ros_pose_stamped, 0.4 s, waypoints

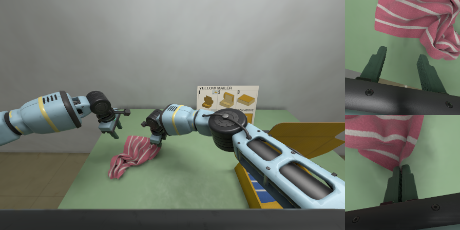R 493 76 864, 1 0 -100, 97 -23 1, 2. L 496 283 975, 13 0 -99, -99 1 -13, 50. Base. Head 0 42. Camera 110 0 1440, 74 0 -67, 0 -100 0
right_pose: {position: {x: 0.4931, y: 0.0761, z: 0.8642}, orientation: {x: 0.784, y: 0.620, z: 0.004, w: 0.002}}
right_gripper: {position: 0.0022}
left_pose: {position: {x: 0.4957, y: 0.2833, z: 0.9746}, orientation: {x: -0.703, y: 0.708, z: -0.045, w: 0.048}}
left_gripper: {position: 0.0502}
base: {forward: 0.0000, left: 0.0000, turn_left: 0.000}
head: {pan: 0.000, tilt: 0.732}

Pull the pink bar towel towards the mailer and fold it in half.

right_pose: {position: {x: 0.4931, y: 0.0761, z: 0.8641}, orientation: {x: 0.785, y: 0.619, z: 0.004, w: 0.002}}
right_gripper: {position: 0.0000}
left_pose: {position: {x: 0.5977, y: 0.3200, z: 0.8743}, orientation: {x: -0.699, y: 0.715, z: 0.001, w: 0.001}}
base: {forward: -0.0001, left: 0.0000, turn_left: 0.000}
